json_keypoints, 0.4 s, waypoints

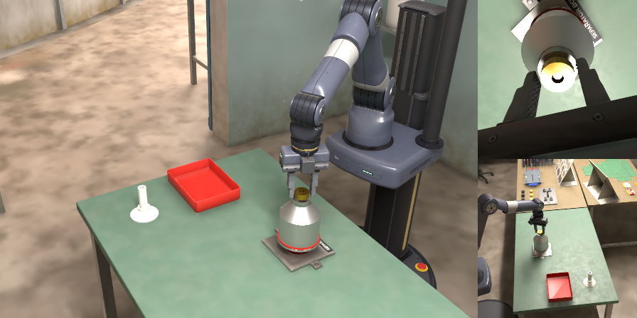R 570 149 181, 0 0 -100, -81 59 0, 43. Camera 1508 890 990, -60 -61 -52, -72 70 0
{"arm": {"points": [569.5, 148.8, 301.2, 595.0, 130.1, 181.3, 544.1, 167.5, 181.2]}}

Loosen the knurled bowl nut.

{"arm": {"points": [569.5, 148.1, 301.5, 579.7, 146.8, 181.5, 559.7, 150.9, 181.5]}}
